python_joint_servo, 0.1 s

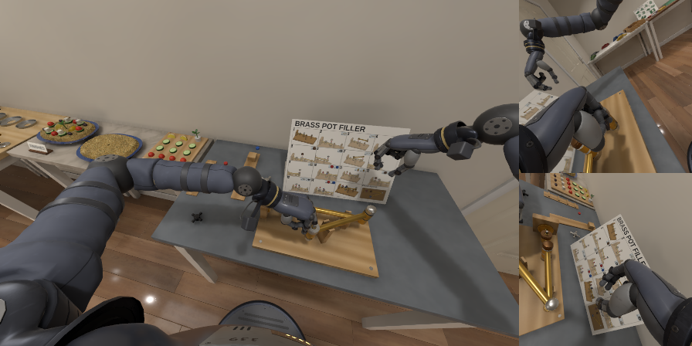R joints 62 64 -47 101 90 -73 -15, 539 -299 243, 0 0 -100, 70 71 0, 22, tips 15 29 124, 23 66 126, 7 65 125, -10 40 66, -22 39 60. L joints 72 34 -91 118 86 -32 -12, 357 -76 144, -9 -33 -94, -2 94 -33, 0, tips 21 -44 80, 18 -46 124, 6 -44 74, -10 -40 66, -22 -39 60. Torso joints 760. Base. Camera 127 15 611, 67 11 -73, 16 -99 0
right.servo_j([1.078, 1.125, -0.813, 1.760, 1.579, -1.280, -0.257])
right.gripper.move(0.022)
right.move_thumb(0.015, 0.029, 0.124)
right.move_index(0.023, 0.066, 0.126)
right.move_middle(0.007, 0.065, 0.125)
right.move_ring(-0.010, 0.040, 0.066)
right.move_little(-0.022, 0.039, 0.060)
left.servo_j([1.253, 0.590, -1.585, 2.060, 1.508, -0.562, -0.203])
left.gripper.move(0.000)
left.move_thumb(0.021, -0.044, 0.080)
left.move_index(0.018, -0.046, 0.124)
left.move_middle(0.006, -0.044, 0.074)
left.move_ring(-0.010, -0.040, 0.066)
left.move_little(-0.022, -0.039, 0.060)
torso.move(0.760)
base.move(0.000, 0.000, 0.000)

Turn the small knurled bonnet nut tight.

right.servo_j([1.077, 1.127, -0.812, 1.759, 1.581, -1.280, -0.259])
right.move_thumb(0.015, 0.028, 0.124)
right.move_middle(0.007, 0.066, 0.125)
left.servo_j([1.264, 0.558, -1.581, 1.996, 1.575, -0.568, -0.266])
left.move_index(0.017, -0.047, 0.125)
left.move_ring(-0.010, -0.041, 0.066)
